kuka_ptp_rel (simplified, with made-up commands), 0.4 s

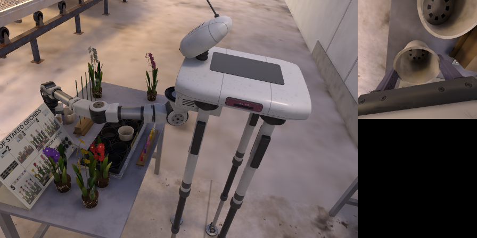R joints -20 85 89 46 97 91 34, 919 -19 58, -4 8 -100, -87 -50 0, 81. Torso joints 680. Base. Camera 122 1057 1107, 7 -79 -61, -97 -19 13

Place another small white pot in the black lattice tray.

PTP_REL {A1 -1.29, A2 5.03, A3 -2.38, A4 2.78, A5 -2.20, A6 5.36, A7 -1.81}
GRIP(79.4)
SET_torso({t1 -2.3})
